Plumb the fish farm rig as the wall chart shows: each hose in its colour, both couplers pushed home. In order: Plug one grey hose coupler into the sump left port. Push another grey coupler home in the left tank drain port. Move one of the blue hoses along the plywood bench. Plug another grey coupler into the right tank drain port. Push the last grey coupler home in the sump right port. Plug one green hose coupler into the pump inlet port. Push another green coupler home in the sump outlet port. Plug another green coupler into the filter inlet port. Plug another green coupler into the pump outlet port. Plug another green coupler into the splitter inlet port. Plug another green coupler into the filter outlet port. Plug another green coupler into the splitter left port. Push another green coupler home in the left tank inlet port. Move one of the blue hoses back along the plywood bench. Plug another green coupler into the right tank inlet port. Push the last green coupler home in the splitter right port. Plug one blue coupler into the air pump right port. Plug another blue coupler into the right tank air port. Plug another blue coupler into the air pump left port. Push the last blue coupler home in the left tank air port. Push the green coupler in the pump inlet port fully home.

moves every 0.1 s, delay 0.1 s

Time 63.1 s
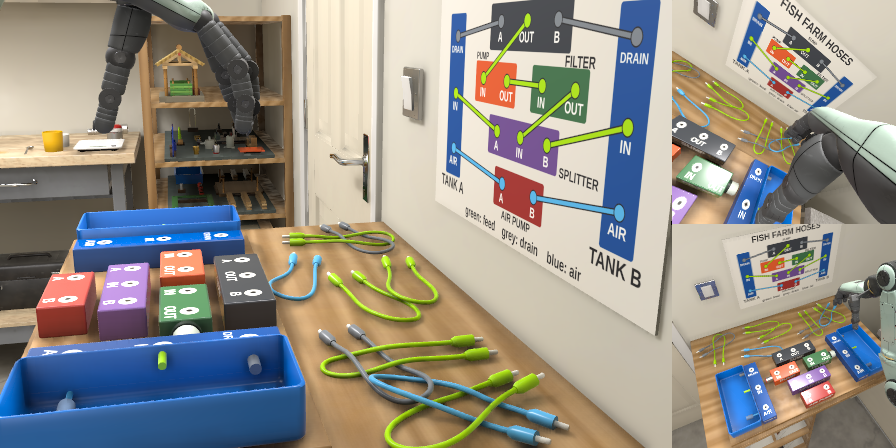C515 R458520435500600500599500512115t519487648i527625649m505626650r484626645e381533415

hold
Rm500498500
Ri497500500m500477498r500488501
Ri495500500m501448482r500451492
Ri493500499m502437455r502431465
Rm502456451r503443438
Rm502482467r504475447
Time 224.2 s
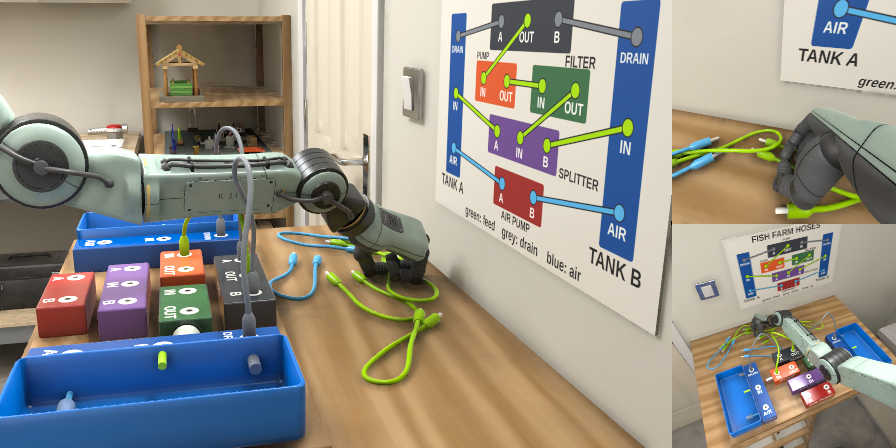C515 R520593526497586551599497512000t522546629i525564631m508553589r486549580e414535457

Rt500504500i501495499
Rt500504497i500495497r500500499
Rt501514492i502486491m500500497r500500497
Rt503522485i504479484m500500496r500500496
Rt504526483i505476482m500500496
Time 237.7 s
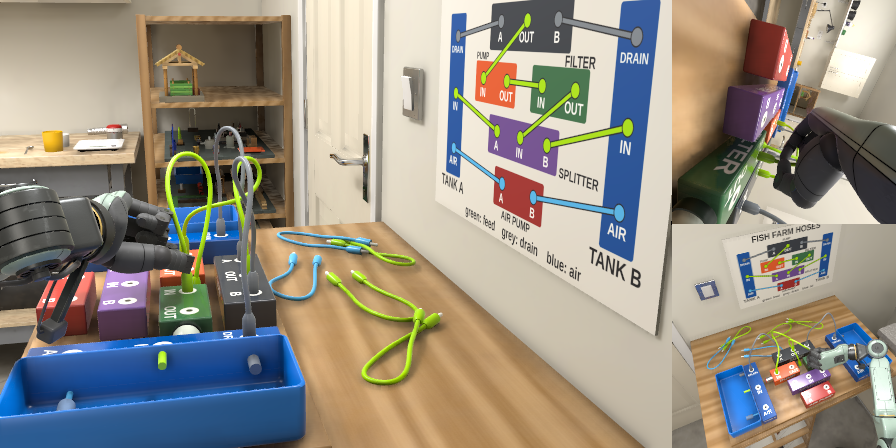C515 R452568468576538553445492583000t523547630i525563632m508554576r486551568e348571427

hold
hold
hold
hold
R500500500
hold
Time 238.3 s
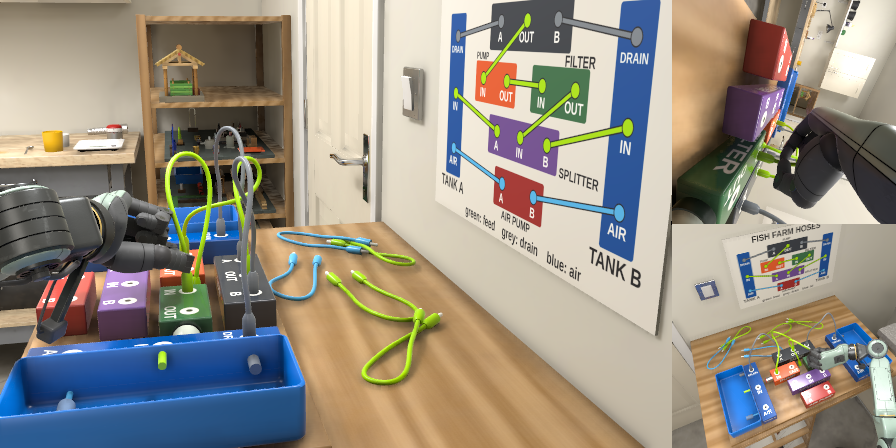C515 R452568468576538553445492583000t523547630i525563632m508554576r486551568e348571427

hold
hold
R500500500
hold
hold
hold
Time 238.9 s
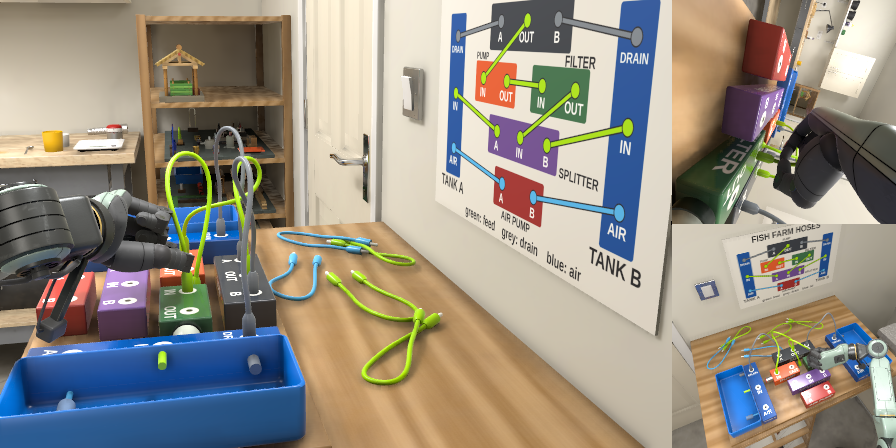C515 R452567468576538553445492583000t523547630i525563632m508554576r486551568e348571427

hold
R500501500t503522485i505479483m500500501r500500501
R500502500t501510493i502492492m500499506r500498505
Rt500496498i500506498m500499510r500498509
Rt500492500i499510499m500499506r500500508
Rt499490501i498511500m500500507r500499508
Rt500494501i499506501r500499504
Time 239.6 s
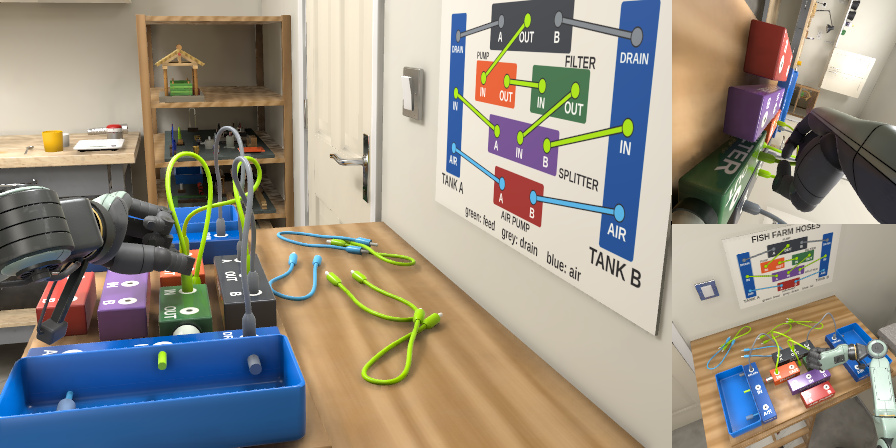C515 R452568468576538553445492583001t523542628i525571630m508552585r486550577e348571427

Rt500499500m500500503
Ri500499500m500500501
R500500499
R499500499
R496499497
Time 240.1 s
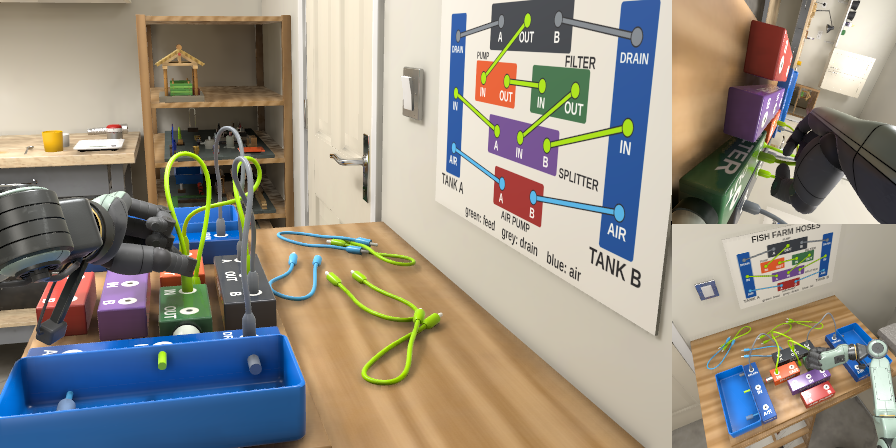C515 R452568467576538553445492583005t522539629i524574631m508552589r486549580e348571427

R492499494
R488496492
R486491490
R483484488
R481476487
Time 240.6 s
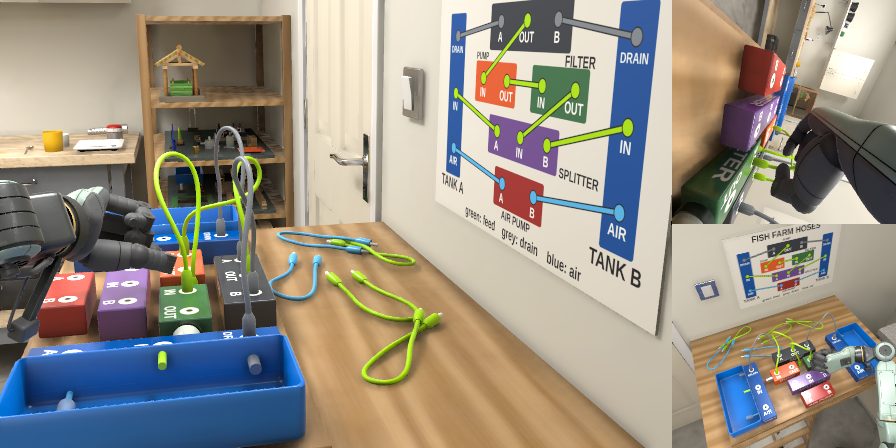C515 R446565463576538553445492583005t522539629i524574631m508552589r486549580e345571427

R482470487
R483468487
R486473490
R490480493
R494488496
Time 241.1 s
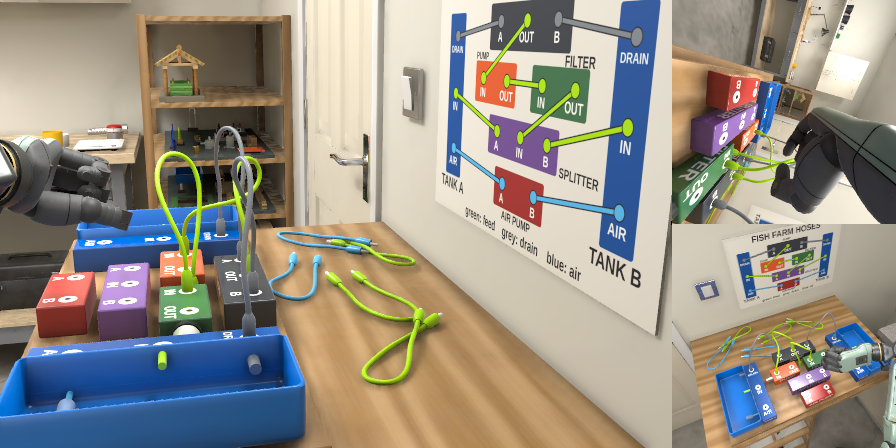C515 R437550456576538553445492583005t522539629i524574631m508552589r486549580e344571427

R498495499
hold
hold
R501502510496502503500
R502503521492505506500
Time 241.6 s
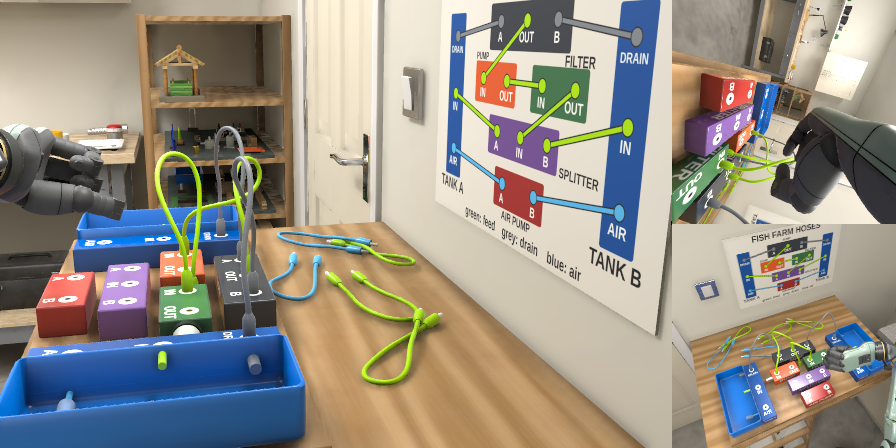C515 R436548457575541551446493584005t522539629i524574631m508552589r486549580e345571427

R501504527490507507500
R501505529489508507500
R501505530489508507500
R501507528490509506500
R502508526491509504500
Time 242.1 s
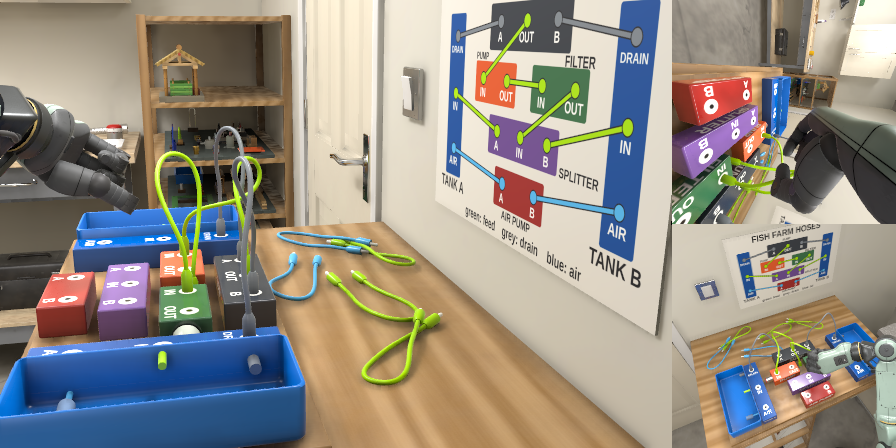C515 R437551471575558532459504591005t522539629i524574631m508552589r486549580e346571428

R502509525491509504500
R502509524491511503500
R503511519492514500500
R504513515493516497500
R504515511494517495500
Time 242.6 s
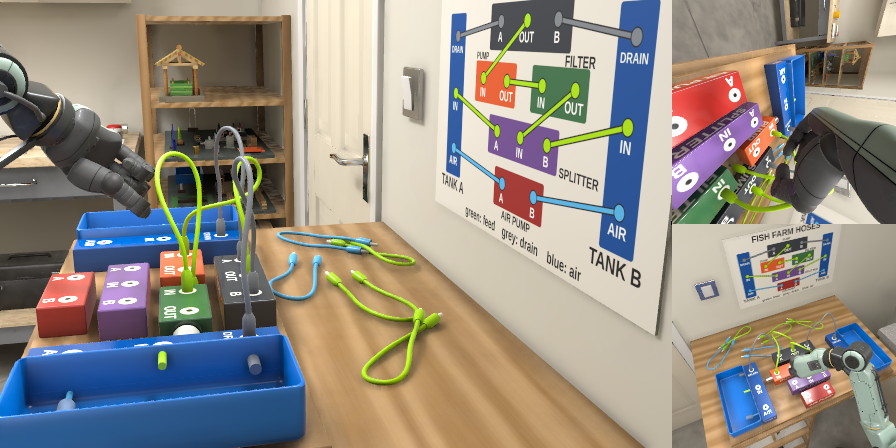C515 R439558482577564499484520597005t522539629i524574631m508552589r486549580e346571430

R504516507494517492500
R504516505495517491500
R505516503496516489500
R505517500496516488500
R505517499497515487500
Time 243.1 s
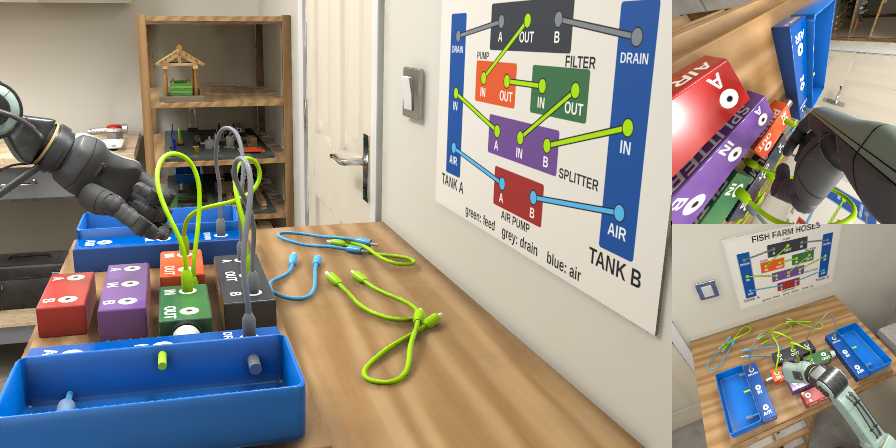C515 R442567483581548467520530593005t522539629i524574631m508552589r486549580e338571425

R506514499497514486500
R508512499498511488500
R511510497499506493500
R510507496499502497500
R505503497
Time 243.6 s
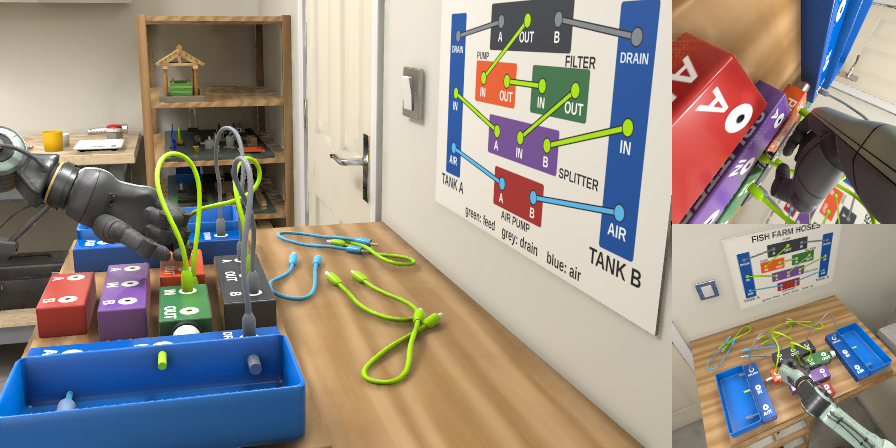C515 R447572481581533452541527587005t522539629i524574631m508552589r486549580e337571423

hold
hold
hold
R507503499
R513506498
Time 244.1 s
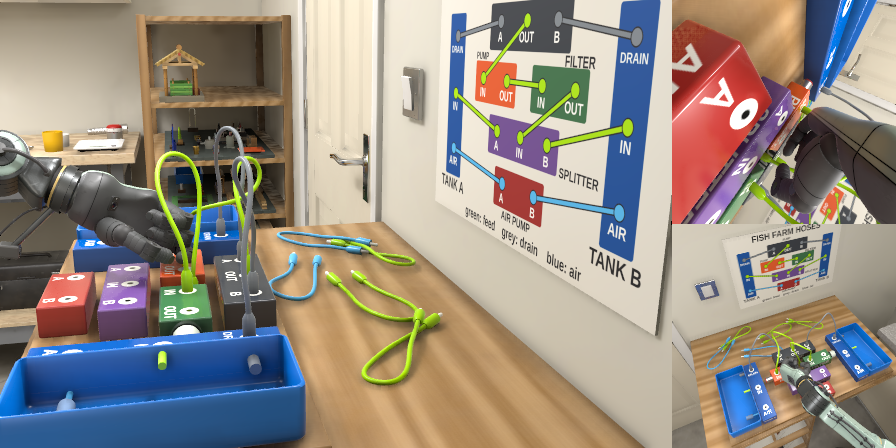C515 R449573481581533452540528587005t522539629i524574631m508552589r486549580e337571423

R514504496
R512501495
R507499497501500500500
hold
hold
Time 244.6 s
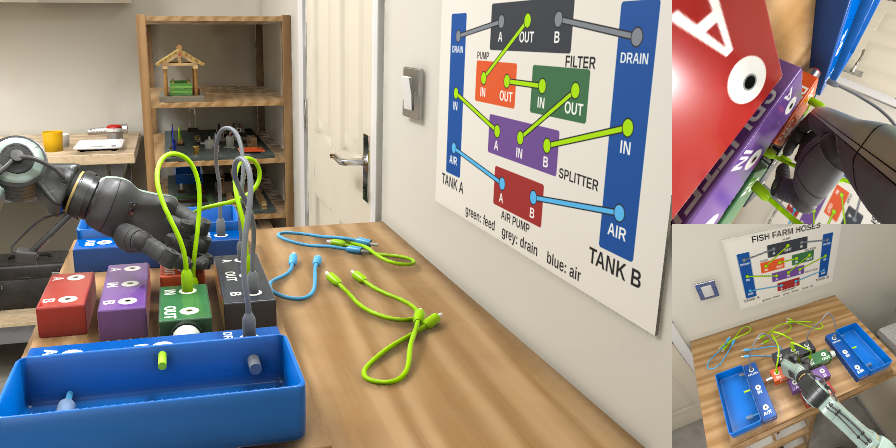C515 R454574479581534452540527587005t522539629i524574631m508552589r486549580e338571425

hold
Rt500501500i500498500
Rt500504500i501495500
Ri501495500
Rt500504500i501495500
Rt500503500i500495500
Rt500503500i500495500
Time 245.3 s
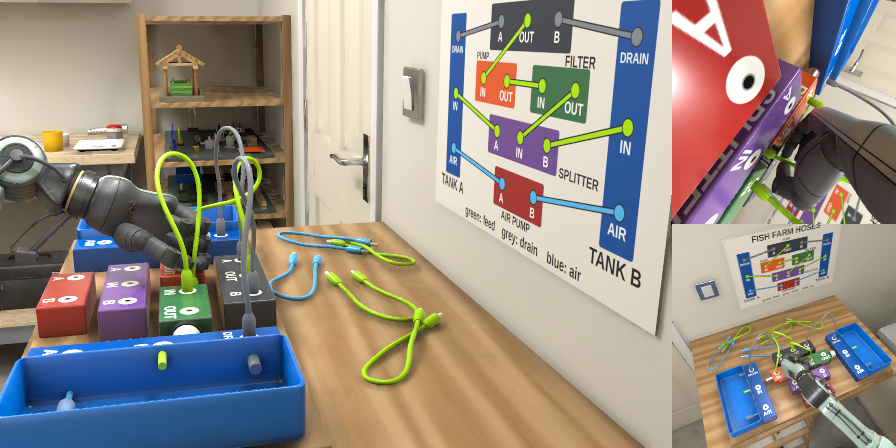C515 R454574479581534452540527587000t522543629i525568631m508552589r486549580e338571425

Rt500504500i501495500
Rt500505499i501494499
Rt500506499i501494498
Rt501506496i501494496r500500499
Rt502516490i503485490m500500497r500500497
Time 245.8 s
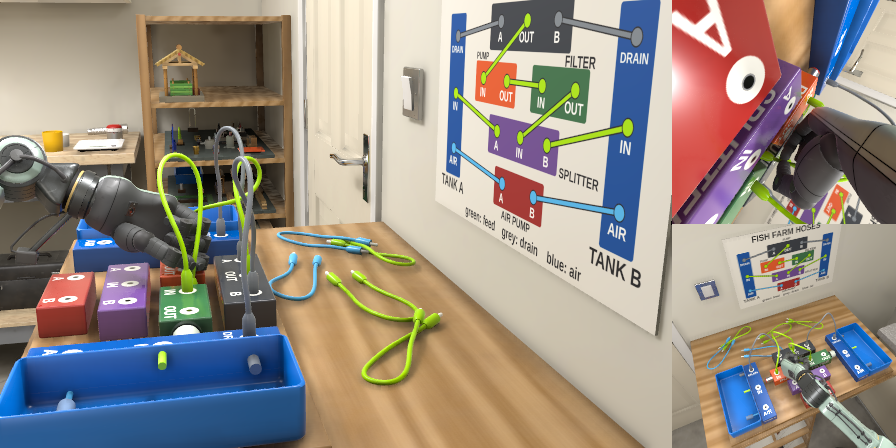C515 R454574479581534452540527587000t522545630i525565632m508552589r486549580e338571425

Rt504524484i505477483m500500496r500500496
Rt504526483i505476482m500500496r500500496
Rm500500496r500500497
Rm500500496r500500497
Rm500500496r500501497
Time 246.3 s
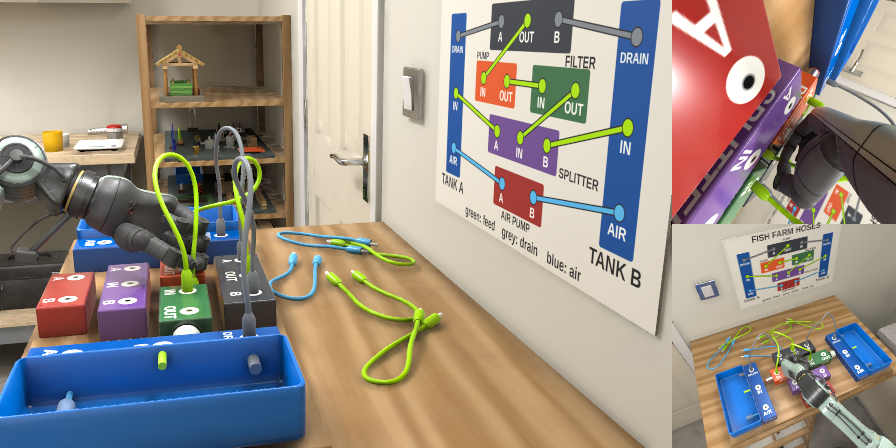C515 R454574479581534452540527587000t523546629i525563631m508552583r486549574e338571425

Rm500500496r500501497
R500499500m500500496r500501497
R500491500m500500497r500501497
R500483500m500501497r500501497
R500477500r500501498
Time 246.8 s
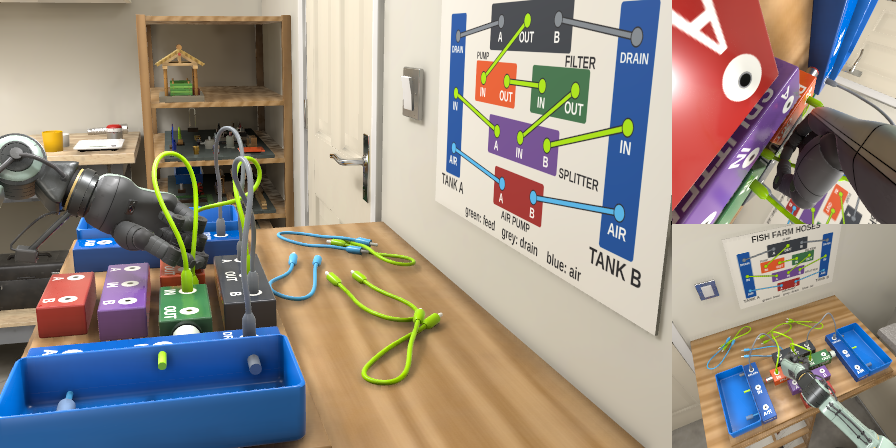C515 R454572479581533452540527588000t523546629i525563631m508553578r486550570e339571426

R499474501500501500500m500501499r500501498
R495476505504504500500r500501499
R491480510508508501500
R491487518510512501500
R493495524509513500500
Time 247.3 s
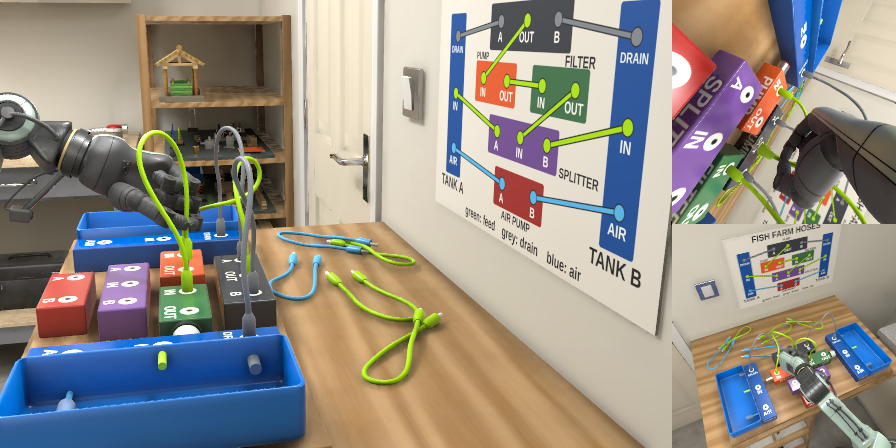C515 R451559482577538449547520586000t522546629i525563631m508554576r486552567e346571433

R496502518506510500500
R499506508504506500500
R500504502502503500500
hold
hold
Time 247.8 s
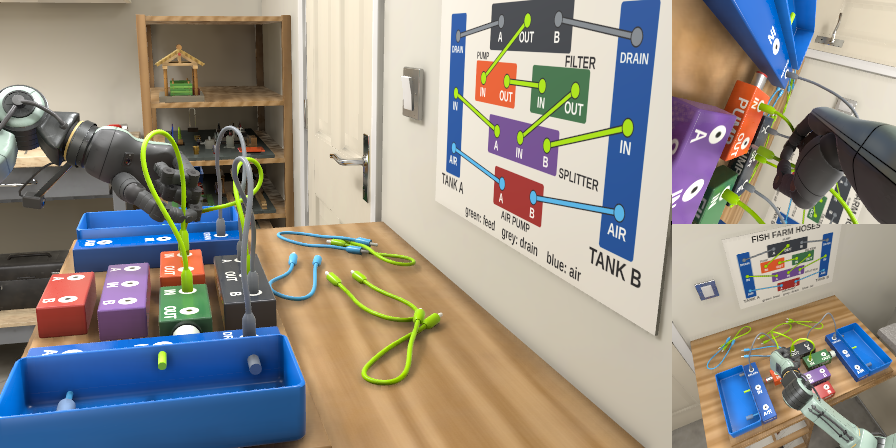C515 R449560488569543442559512580000t522546629i525563631m508554576r486552567e348571437

hold
hold
hold
R500505499498499499500
R500509500497499498500
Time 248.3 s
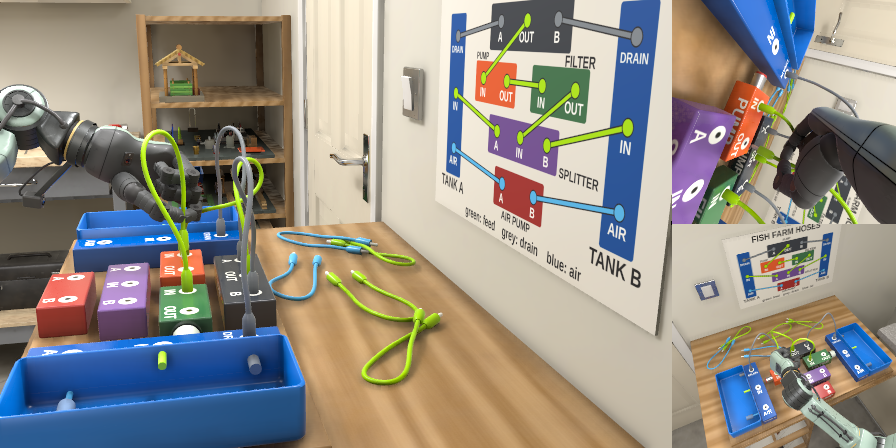C515 R449560488570543442559512580000t522546629i525563631m508554576r486552567e348571437

R500510500
R500510500
R500510501
R499511501499499500500
R499513501
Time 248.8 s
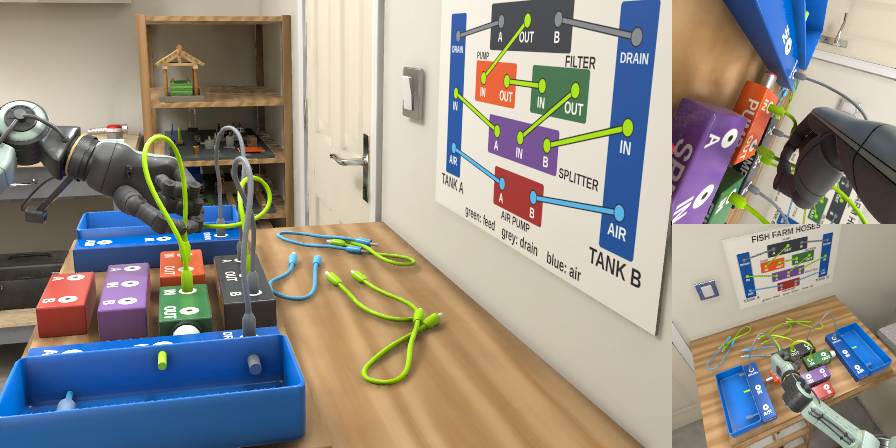C515 R450565488570540442559512580000t522546629i525563631m508554576r486552567e346571435

R499516501
R499517501
R498519501
hold
R499514502497499501500
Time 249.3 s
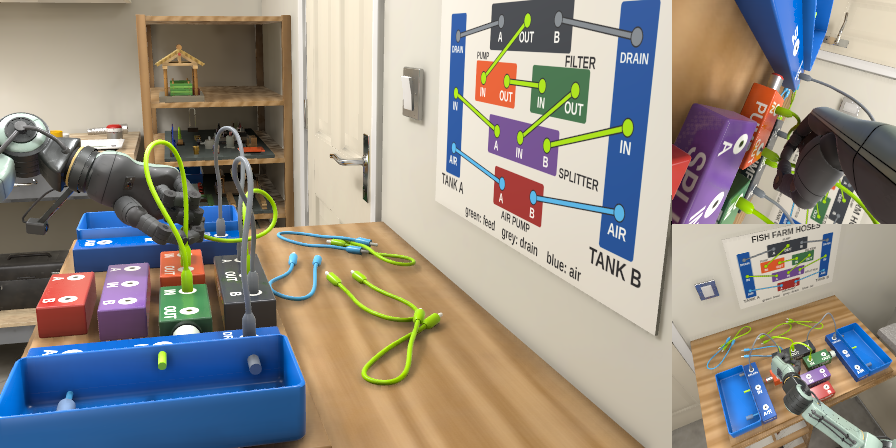C515 R450568488571541442559511580000t522546629i525563631m508554576r486552567e345571433

R499508502
R499502502
R499503502
hold
R499505501
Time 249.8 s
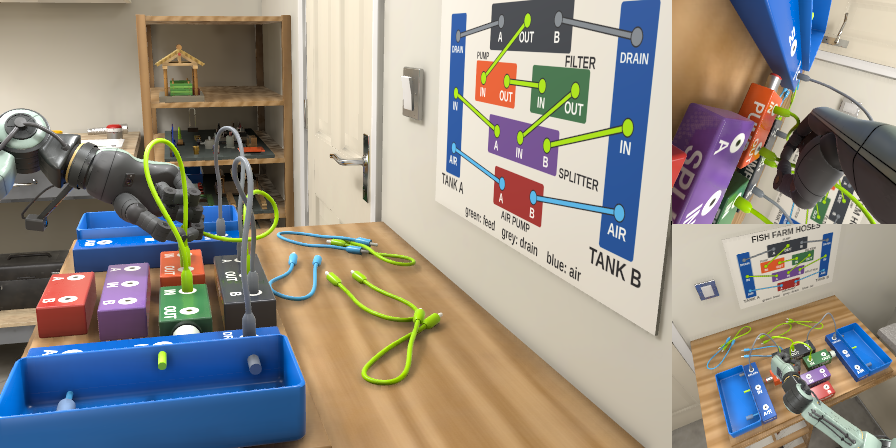C515 R449567488571541442559512580000t522546629i525563631m508554576r486552567e346571434

hold
hold
R499508503
R498511503
R498514502
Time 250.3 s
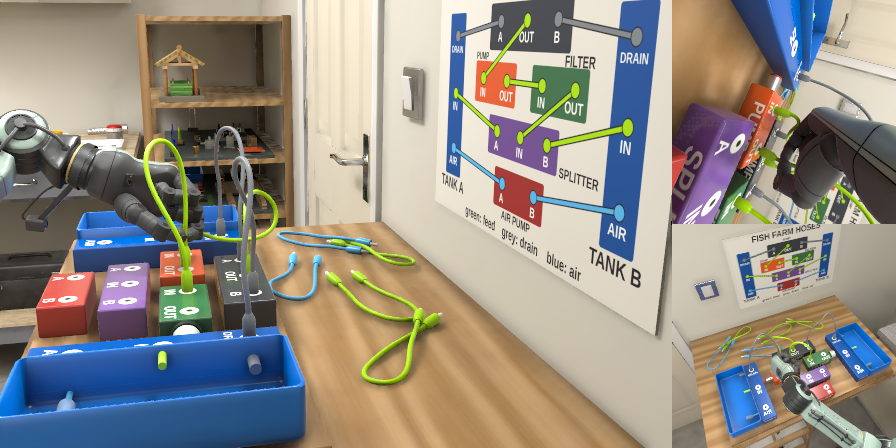C515 R449567488571540442559512580000t522546629i525563631m508554576r486552567e346571434

R499517501
R499519501
R499519501
R498518501
R498515501i505477483
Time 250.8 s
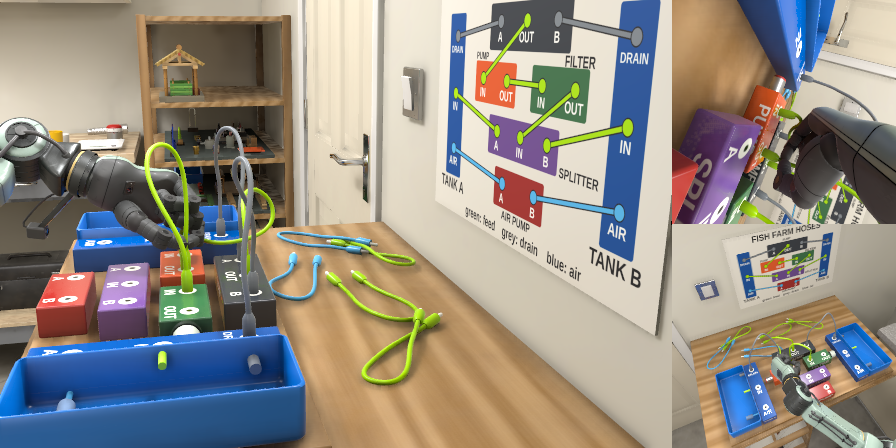C515 R449569488571541443559510580000t522546629i525563631m508554576r486552567e345571433

R499508502
R499502502
R499503501
R499505501
hold
